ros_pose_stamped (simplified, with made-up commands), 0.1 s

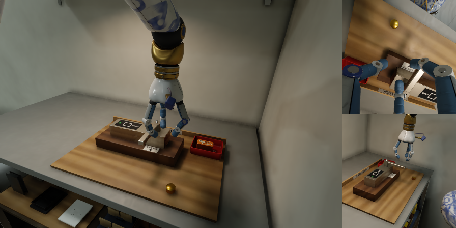R 479 -97 158, 0 1 -100, 21 98 1, 46, tips 0 -31 146, 27 15 146, -27 16 146. Camera 56 -186 411, 89 15 -43, 19 -98 4
pose: {position: {x: 0.4789, y: -0.0968, z: 0.1579}, orientation: {x: -0.104, y: -0.995, z: -0.006, w: 0.003}}
gripper: {position: 0.0460}
thumb: {thumb_x: 0.0000, thumb_y: -0.0311, thumb_z: 0.1463}
index: {index_x: 0.0267, index_y: 0.0153, index_z: 0.1463}
middle: {middle_x: -0.0269, middle_y: 0.0157, middle_z: 0.1464}

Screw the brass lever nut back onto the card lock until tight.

pose: {position: {x: 0.4350, y: -0.1191, z: 0.1247}, orientation: {x: 0.009, y: -1.000, z: -0.001, w: 0.003}}
gripper: {position: 0.0463}
thumb: {thumb_x: 0.0000, thumb_y: -0.0309, thumb_z: 0.1463}
index: {index_x: 0.0270, index_y: 0.0158, index_z: 0.1461}
middle: {middle_x: -0.0272, middle_y: 0.0160, middle_z: 0.1465}
